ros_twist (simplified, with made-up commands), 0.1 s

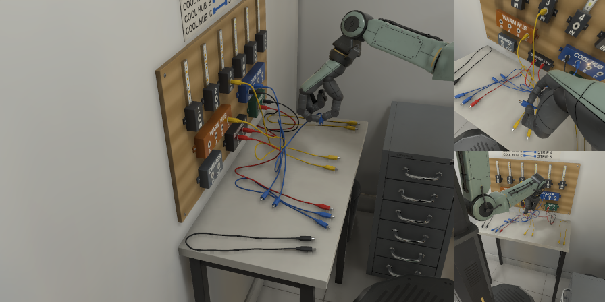R 393 84 154, -31 13 -94, 85 48 -22, 0, tips 23 45 128, 26 69 131, 8 54 76, -14 52 68. Base. Camera -223 1052 780, 61 -59 -53, -72 -69 -6

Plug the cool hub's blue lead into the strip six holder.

twist: {linear: {x: 0.186, y: -0.107, z: 0.138}, angular: {x: -0.16, y: -0.13, z: -1.45}}
gripper: {position: 0.000}
thumb: {thumb_x: 0.000, thumb_y: 0.000, thumb_z: 0.000}
index: {index_x: 0.000, index_y: 0.000, index_z: 0.000}
middle: {middle_x: 0.000, middle_y: 0.000, middle_z: 0.000}
ring: {ring_x: 0.000, ring_y: 0.000, ring_z: 0.000}
cmd_vel: {linear: {x: 0.000, y: 0.000}, angular: {z: 0.00}}
